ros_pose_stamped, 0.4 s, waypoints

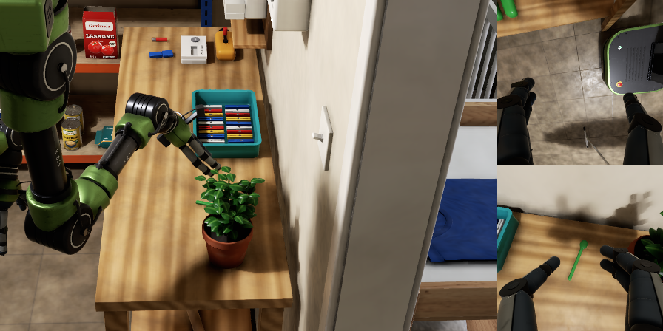R 464 -533 142, -5 -66 -75, -97 -14 19, 59, tips 0 -39 145, 12 37 147, -12 38 147. L 408 -73 -10, 3 -6 -100, -97 23 -5, 126, tips 0 75 145, 12 -74 147, -12 -74 147. Camera -1097 -466 1335, 79 -8 -61, -7 -100 5
right_pose: {position: {x: 0.4645, y: -0.5328, z: 0.1418}, orientation: {x: 0.729, y: -0.585, z: 0.203, w: 0.293}}
right_gripper: {position: 0.0592}
right_thumb: {thumb_x: 0.0000, thumb_y: -0.0388, thumb_z: 0.1452}
right_index: {index_x: 0.0115, index_y: 0.0374, index_z: 0.1469}
right_middle: {middle_x: -0.0115, middle_y: 0.0376, middle_z: 0.1468}
left_pose: {position: {x: 0.4084, y: -0.0728, z: -0.0096}, orientation: {x: 0.618, y: -0.786, z: 0.034, w: 0.005}}
left_gripper: {position: 0.1261}
left_thumb: {thumb_x: 0.0000, thumb_y: 0.0752, thumb_z: 0.1454}
left_index: {index_x: 0.0115, index_y: -0.0741, index_z: 0.1465}
left_middle: {middle_x: -0.0115, middle_y: -0.0741, middle_z: 0.1465}

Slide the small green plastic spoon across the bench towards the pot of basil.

finished: true
